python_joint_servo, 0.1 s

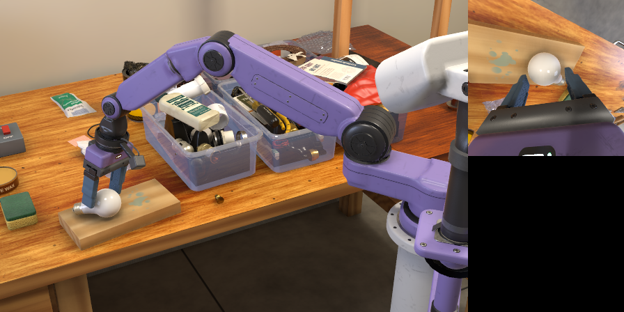R joints 12 -8 63 64 9 40 4, 684 -41 79, 24 8 -97, 23 96 14, 72. Camera -4 1014 876, 30 -81 -50, -94 -33 -2
arm.servo_j([0.202, -0.137, 1.101, 1.112, 0.155, 0.700, 0.076])
arm.gripper.move(0.072)

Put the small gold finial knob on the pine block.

arm.servo_j([0.214, -0.141, 0.978, 1.251, 0.143, 0.677, 0.099])
arm.gripper.move(0.069)
